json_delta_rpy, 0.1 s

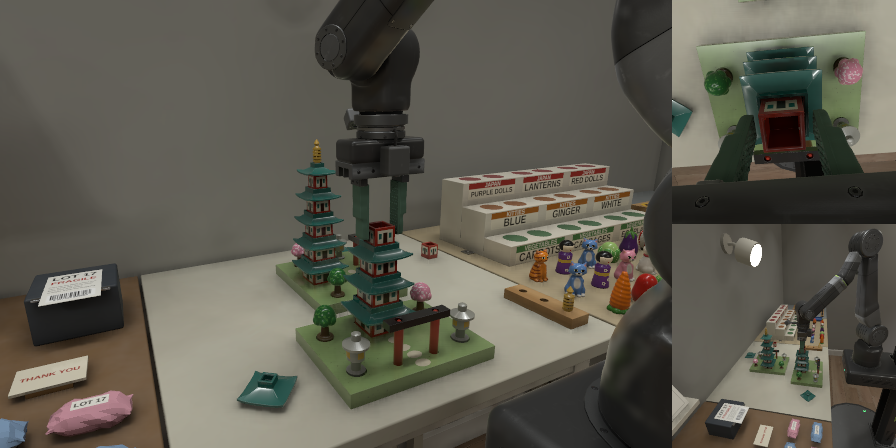R 418 83 170, 0 0 -100, 0 -100 0, 44. Base. Camera -72 392 333, 86 -43 -26, -45 -89 -2

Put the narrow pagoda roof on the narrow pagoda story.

{"arm": {"position": {"x": 2.5, "y": -2.0, "z": 8.4}, "grip": 0.44}}
